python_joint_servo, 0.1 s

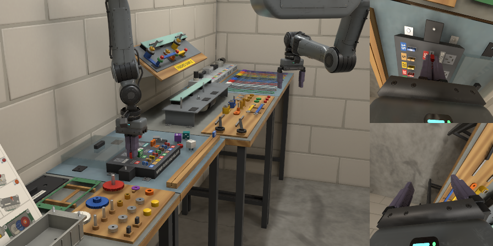R joints 13 0 -4 88 3 -101 2, 504 -218 176, 0 0 -100, 0 100 0, 94. L joints 20 90 -107 99 -4 -9 60, 53 557 69, -1 0 -100, 52 86 -1, 8. Torso joints 680. Base. Camera -1393 677 610, 94 -20 -29, -21 -98 0
right.servo_j([0.219, -0.008, -0.074, 1.537, 0.046, -1.756, 0.029])
right.gripper.move(0.094)
left.servo_j([0.351, 1.564, -1.872, 1.728, -0.064, -0.163, 1.042])
left.gripper.move(0.008)
torso.move(0.680)
base.move(0.000, 0.000, 0.000)

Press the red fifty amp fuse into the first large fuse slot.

left.servo_j([0.348, 1.552, -1.873, 1.718, -0.061, -0.164, 1.045])
left.gripper.move(0.000)
